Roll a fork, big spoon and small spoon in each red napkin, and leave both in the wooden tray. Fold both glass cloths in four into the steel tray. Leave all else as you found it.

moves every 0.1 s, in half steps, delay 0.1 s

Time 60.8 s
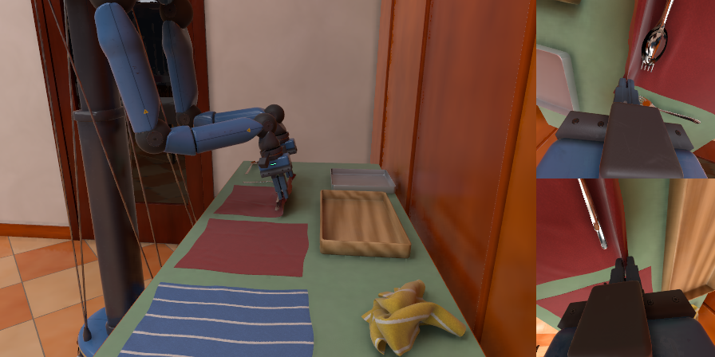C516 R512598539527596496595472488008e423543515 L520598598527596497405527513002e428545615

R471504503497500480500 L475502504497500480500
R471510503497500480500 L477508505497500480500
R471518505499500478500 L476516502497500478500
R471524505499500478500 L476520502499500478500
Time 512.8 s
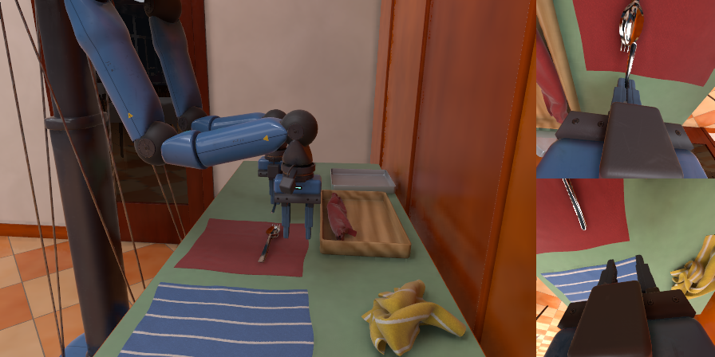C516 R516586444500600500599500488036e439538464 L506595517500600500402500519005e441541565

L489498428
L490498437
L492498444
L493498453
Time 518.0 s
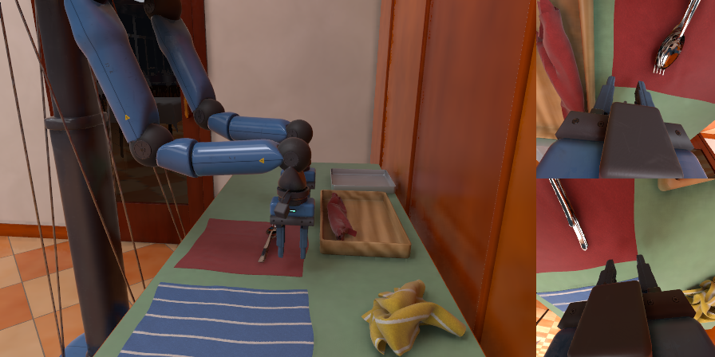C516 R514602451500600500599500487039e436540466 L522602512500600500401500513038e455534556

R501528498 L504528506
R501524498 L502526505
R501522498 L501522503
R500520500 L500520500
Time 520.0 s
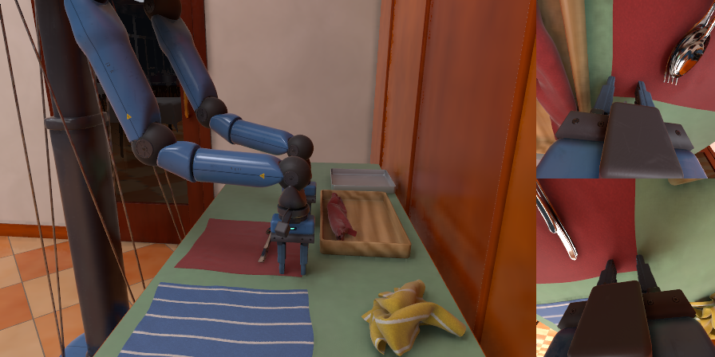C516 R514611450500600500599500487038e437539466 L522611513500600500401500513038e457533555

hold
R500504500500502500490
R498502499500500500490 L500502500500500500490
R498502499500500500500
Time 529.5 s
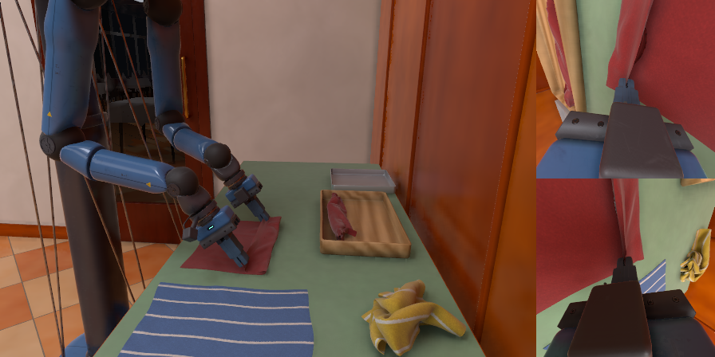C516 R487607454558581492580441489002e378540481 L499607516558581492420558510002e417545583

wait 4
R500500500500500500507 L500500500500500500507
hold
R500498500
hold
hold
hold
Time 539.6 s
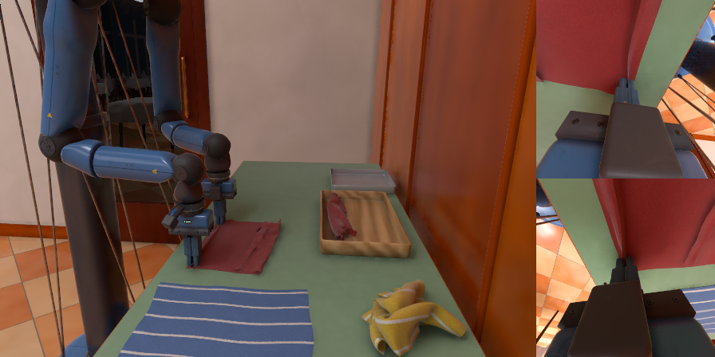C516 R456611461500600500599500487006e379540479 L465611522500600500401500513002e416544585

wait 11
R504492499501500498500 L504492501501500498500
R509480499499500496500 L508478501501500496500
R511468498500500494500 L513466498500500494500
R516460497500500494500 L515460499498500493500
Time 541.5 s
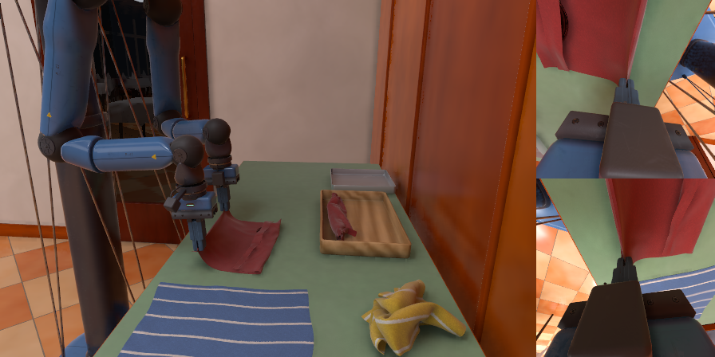C516 R461599460508600499599492487002e380541478 L470598522507600499401508513002e416544585

R529464495 L529464495
R535468495 L534466495
R541468493 L540468495501500503500
R545466492501500503500 L547468493
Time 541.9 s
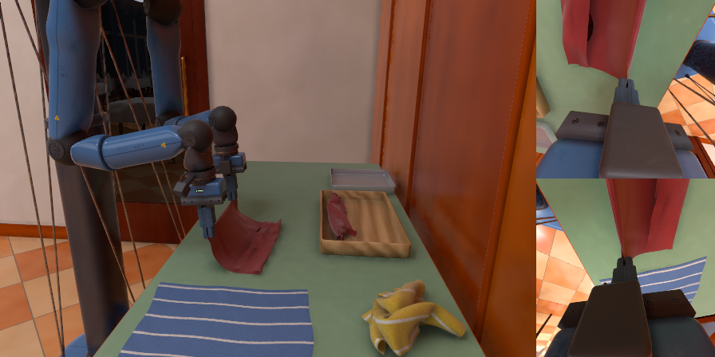C516 R467592459508600499599492487002e385542477 L475591521508600498401508513002e419545581

R549470492501500504500 L549470492501500503500
R554474491501500504500 L551474493502500505500
R551480493501500504500 L551480493
R551488493501500504500 L549488492501498504500
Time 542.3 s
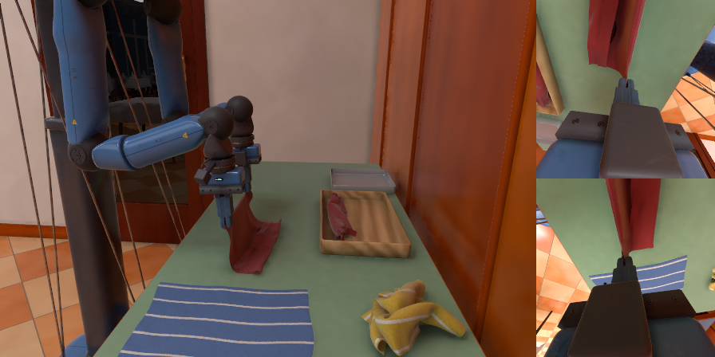C516 R480584457505600499599495487002e403545473 L488584519505600499401505513002e429544571

R549498492501500504500 L547496493501500504500
R547504493500500506500 L547504493502500505500
R547510493501500509500 L549510494502500507500
R549514492501500509500 L549514494501500509500
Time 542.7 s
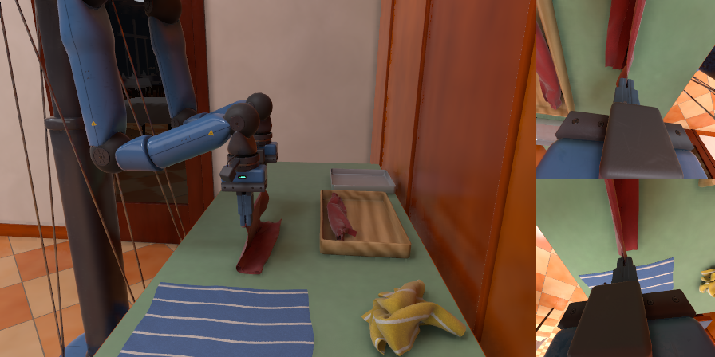C516 R491584456500600500599500487002e416544470 L499584517500600500401500513002e439542565

R549518494502500507500 L547518493501500509500
R547520493502500507500 L544520494500500506500
R542520494500500506500 L542520496500500506500
R538520494500500506500 L538520494502500507500
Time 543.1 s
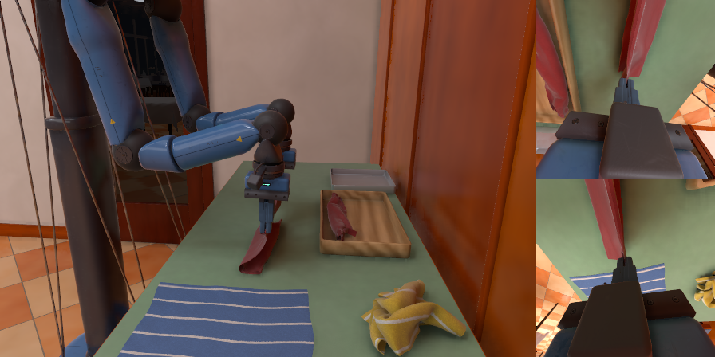C516 R500588454494600501599506487002e426542468 L508588516494600501401494513002e446539561

R534522495500500506500 L534522495501500504500
R532524494501500504500 L532524494501500504500
R530526493501500503500 L531526496
R530528493501500503500 L529528495501500503500
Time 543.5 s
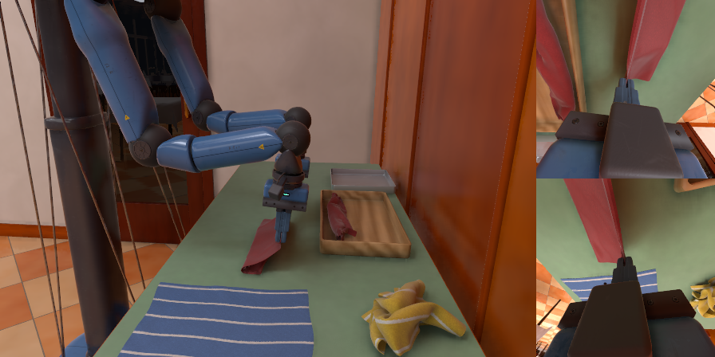C516 R508593453489599501599511487002e436540467 L516593515489599502401489513002e455535557

R527530495499500504500 L525530496501500504500
R525528496 L523530495
R522526497500500500500 L520528497
R518524496 L518522498500500500500
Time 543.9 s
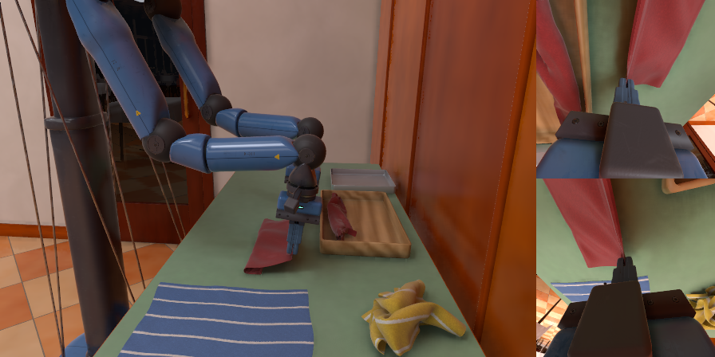C516 R515601452487599501598513487002e445536465 L522601513486599502402486513002e463530553

R514520496500500500500 L515520499
R512518496 L513518498
R511516498 L510516497
R511514498 L510514497
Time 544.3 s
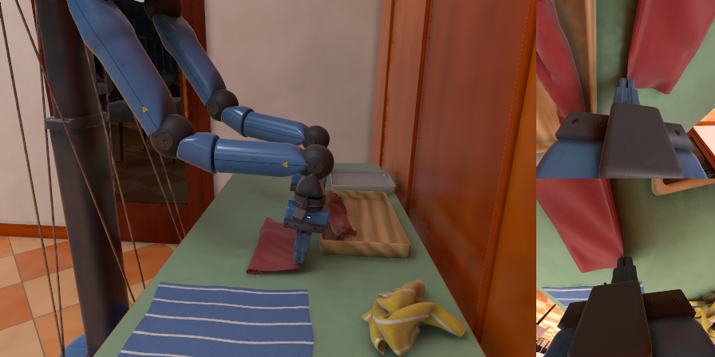C516 R518605451486599502598514487002e449534464 L525605513486599502402486513002e467527551

R510512497 L507512498
R505510498 L504508499
L502506501
hold
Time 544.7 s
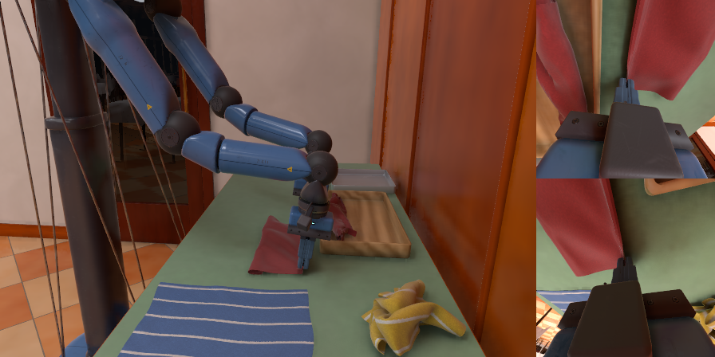C516 R520608451486599502598514487002e451532464 L527608513486599502402486513002e469525550

L500498500
hold
hold
R503500499 L503500499
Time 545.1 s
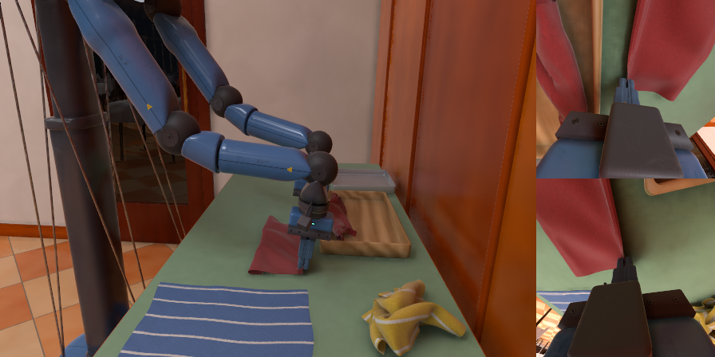C516 R520608451487599502598514487002e451532464 L527608513487599502402486513002e470524550

L506500500
R503500499 L509500499
R502502501500500500516 L509500499500500500516
R500500500
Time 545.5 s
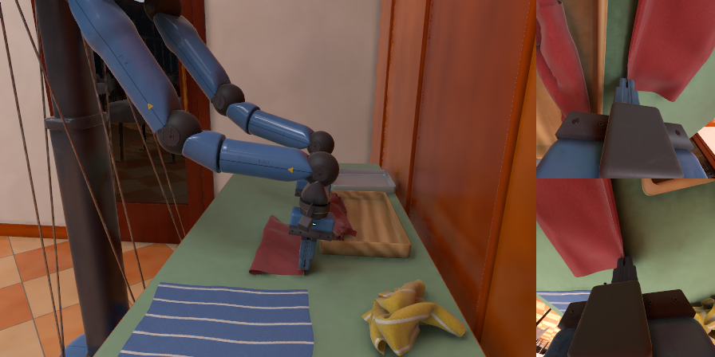C516 R521608450487599502598513487002e452532464 L529608512486599502402486513002e471523549

hold
hold
hold
hold
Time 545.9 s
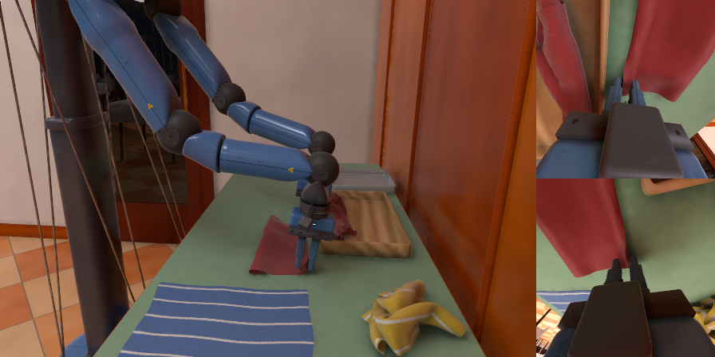C516 R521608450487599502598513487018e452532464 L529608512486599502402486513018e472522549

R500498500500500500504 L500498500500500500504
R500490500 L500490500
R502478501500500500504 L499478502500500500504
R503466499 L501466503
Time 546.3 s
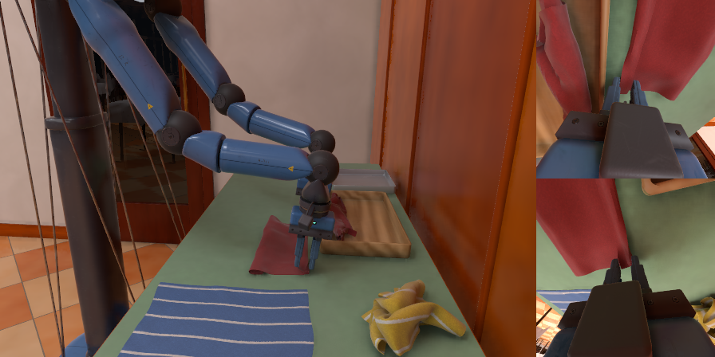C516 R521606450487599502598513487026e452532464 L529606512486599502402486513026e471523550

R503460497500500500504 L503460503500500500504
R503462497 L503464503
R501470498500500500507 L499472502500500500509
R492484499 L491484501
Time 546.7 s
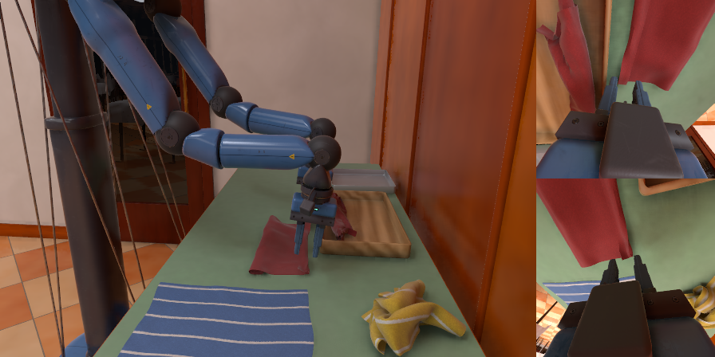C516 R521598450487599502598513487037e451533464 L529598513487599502402487513039e469525551

R478492501501500498507 L480492502501500498508
R463494504499500496500 L465494503499500496500
R449496506498500493506 L452496504498500493508
R439496506499500491500 L440496507499500491500
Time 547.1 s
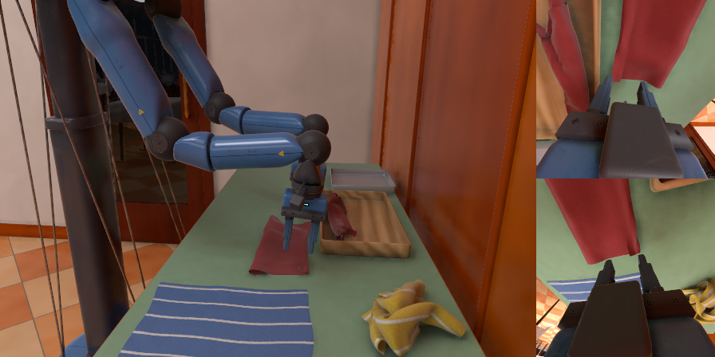C516 R516597450489599501599511487050e445536465 L524597513489599501401489513053e464529553

R432496506499500491507 L436496507499500491509
R434498507499500491500 L439498506499500491500
R440500507499500491507 L443500505499500491508
R451500506498500493500 L454500503498500493500
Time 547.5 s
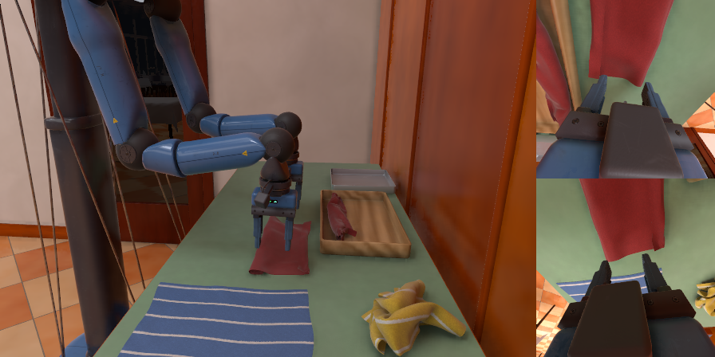C516 R501596452497600500599503487063e427542468 L510596515497600500401497513070e449538560

R465500505499500496500 L467500503499500496500
R480500502 L482500502
L496500501500500500500
hold
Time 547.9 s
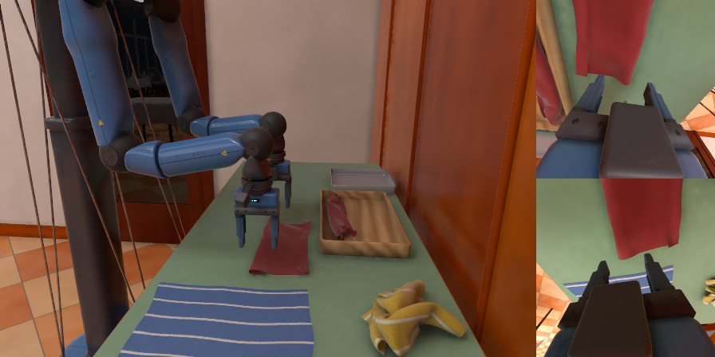C516 R494596452500600500599500487064e417544470 L504596515500600500401500513072e441541564

hold
R501510498 L501510503
R499520496 L501520504
R498526493 L502526505
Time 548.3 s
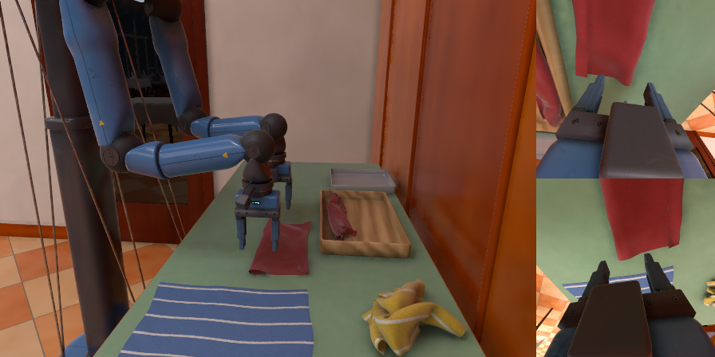C516 R495599452500600500599500487064e417544470 L504598516500600500401500513072e441541564

R498530493500500500494 L504530506500500500494
R500532494 L506530506
R499528496 L504528506
R499524497 L501526503
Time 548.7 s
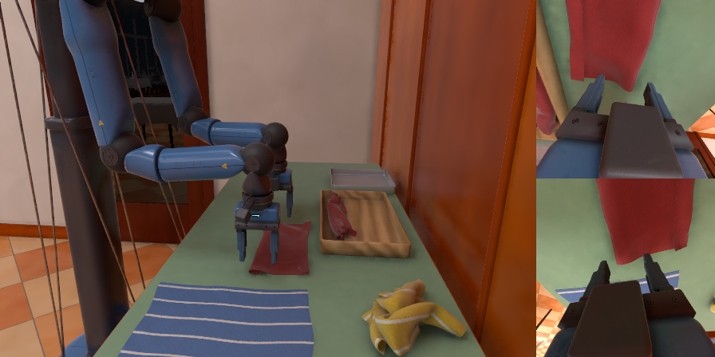C516 R495605451500600500599500487058e417544470 L506605517500600500401500513066e441541564

R498520499 L498522499
R500518500 L498518499
R500516500 L499518502
R500514500 L500514500
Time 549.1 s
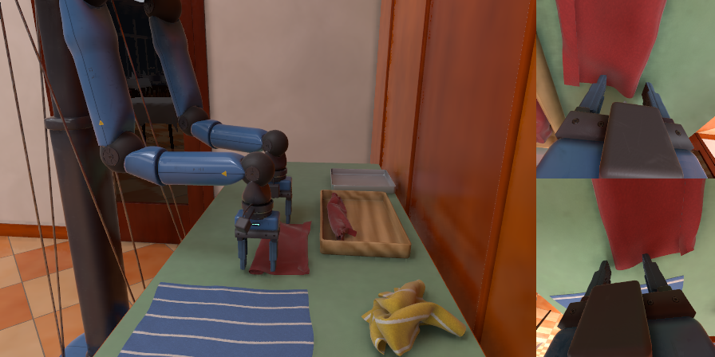C516 R494610450500600500599500487058e417544470 L505610517500600500401500513066e441541564

R500510500 L500510500
R500504500
hold
L500500500
hold
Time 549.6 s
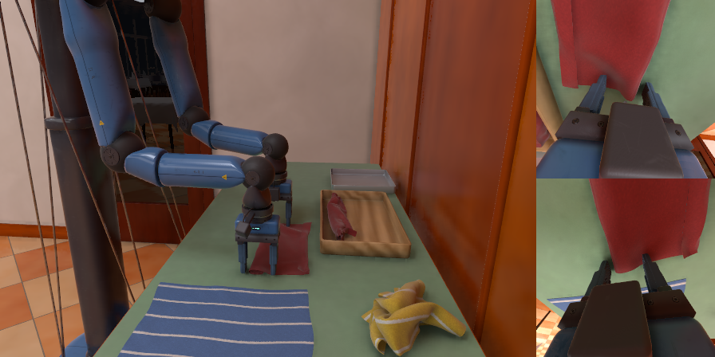C516 R495611450500600500599500487058e418544470 L505611517500600500401500513066e442541564

hold
R499500502500500500492 L499500497500500500492
R499500504
L499498497
R499500502500500500492
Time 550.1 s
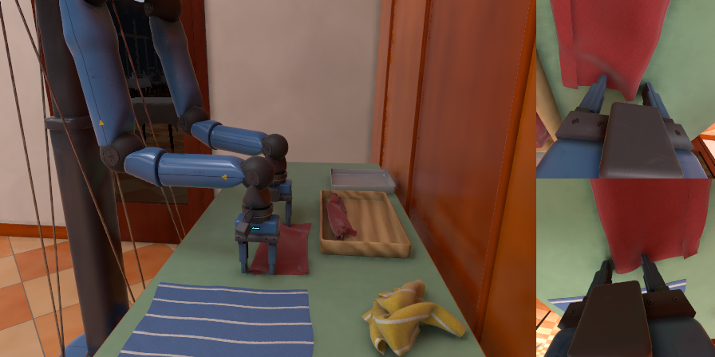C516 R494611451500600500599500487050e417544470 L505611517500600500401500513058e442541563

R502500501500500500492 L500500500500500500492
R500500500500500500492
R500500500500500500492 L500500500500500500492
R500500500500500500492
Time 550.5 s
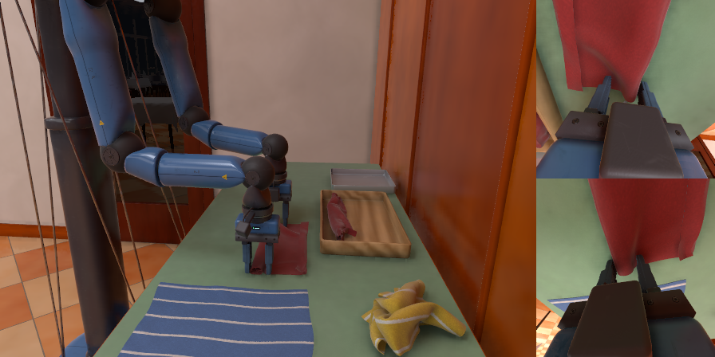C516 R494611451500600500599500487034e417544470 L505611517500600500401500513043e442541563

R500498500500500500492 L500500500500500500492
R500498500500500500492
R500500500500500500492 L500500500500500500492
R500500500500500500492
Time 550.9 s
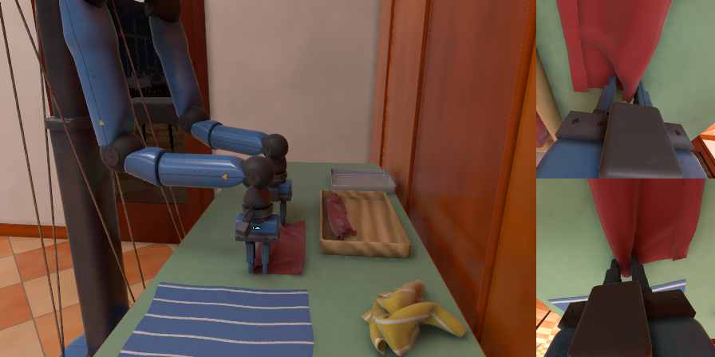C516 R495611451500600500599500487018e418544470 L505611517500600500401500513027e442541563

R500500500500500500492 L500500500500500500492
R500500500500500500494
R500500500500500500496 L499500502500500500492
hold
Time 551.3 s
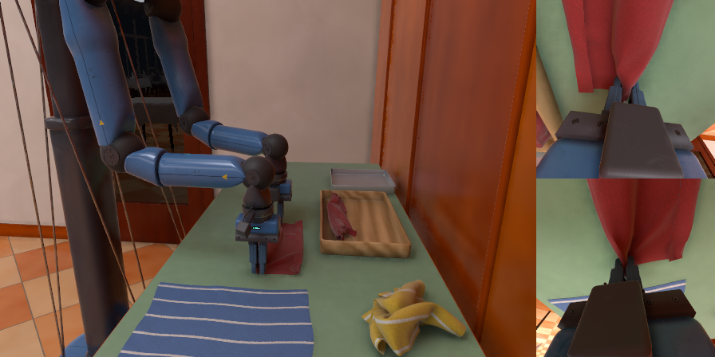C516 R495611451500600500599500487008e418544470 L506611517500600500401500513010e442541563

R500500500500500500497 L498500499500500500496
hold
R498502499500500500497 L499502502500500500497
hold
